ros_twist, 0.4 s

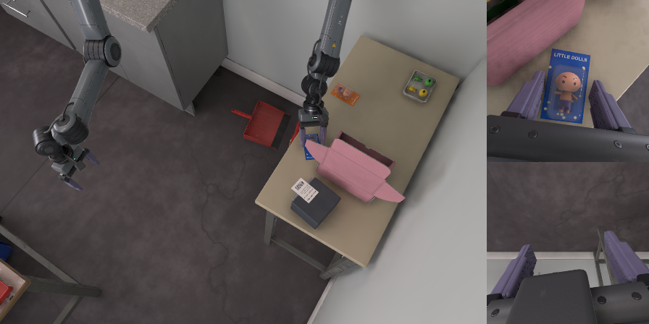R 538 -338 851, 15 16 -98, -89 45 -7, 94. L 455 448 806, 59 1 -81, 2 -100 0, 60. Base. Camera 1009 213 2040, -37 -1 -93, 6 100 -4

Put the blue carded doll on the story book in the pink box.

right_twist: {linear: {x: 0.000, y: 0.000, z: 0.000}, angular: {x: 0.00, y: 0.00, z: 0.00}}
right_gripper: {position: 0.094}
left_twist: {linear: {x: 0.000, y: 0.000, z: -0.001}, angular: {x: 0.00, y: 0.00, z: 0.00}}
left_gripper: {position: 0.056}
cmd_vel: {linear: {x: 0.000, y: 0.000}, angular: {z: 0.000}}
